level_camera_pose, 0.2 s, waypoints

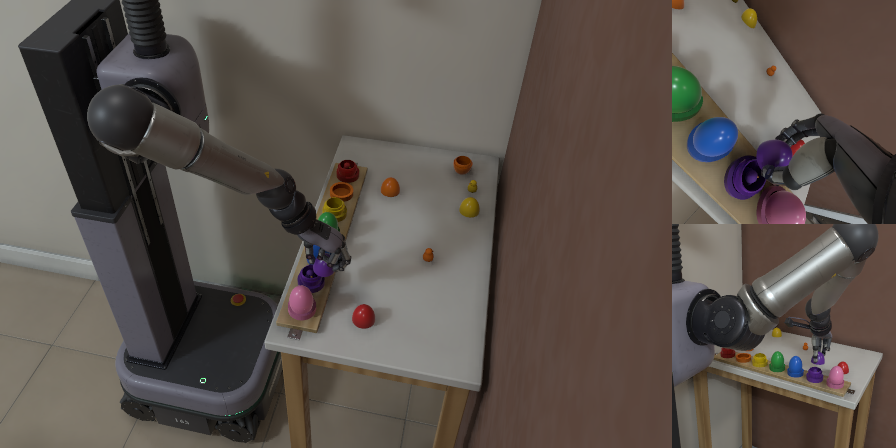R -21 900 817, -9 100 2, 98 9 -17, 32, tips 13 17 104, 20 62 105, 5 62 105, -8 35 48. Base. Camera 1796, 0 70 72, 100 0 0
R495725454491600502598509483032t500500500i500500500m500500500r500500500 B500500500

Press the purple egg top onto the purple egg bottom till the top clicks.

R489725455488599502598512485018t501514497i499492498m500493499r500501499
